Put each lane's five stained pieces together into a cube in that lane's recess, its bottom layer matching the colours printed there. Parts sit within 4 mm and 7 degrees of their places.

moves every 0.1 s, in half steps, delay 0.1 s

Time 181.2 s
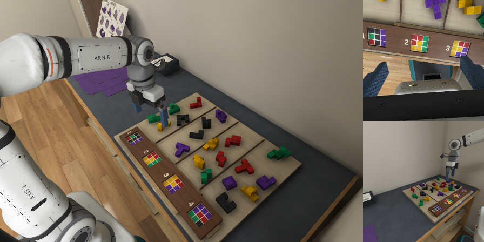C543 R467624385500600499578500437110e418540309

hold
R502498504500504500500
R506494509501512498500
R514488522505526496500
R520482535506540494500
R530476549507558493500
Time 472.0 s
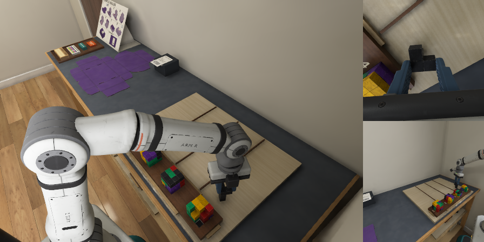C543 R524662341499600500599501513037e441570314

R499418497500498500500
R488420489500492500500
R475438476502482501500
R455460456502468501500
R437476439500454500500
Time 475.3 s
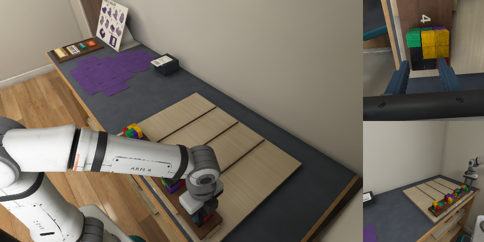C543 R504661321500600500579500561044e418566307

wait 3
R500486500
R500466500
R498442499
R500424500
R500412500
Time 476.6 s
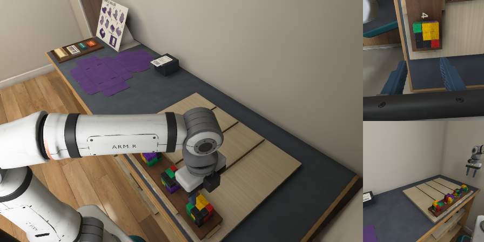C543 R504632321500600500579500561059e411567306

hold
hold
hold
hold
hold
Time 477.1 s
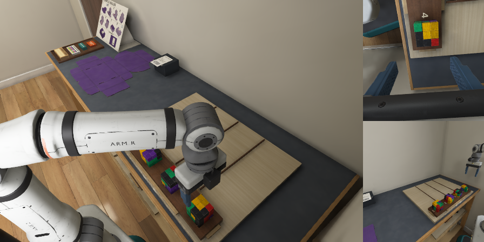C543 R504631321500600500579500561080e411567306

hold
hold
hold
hold
hold
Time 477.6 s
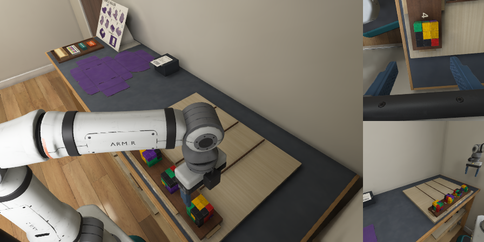C543 R504631321500600500579500561080e412567306

done
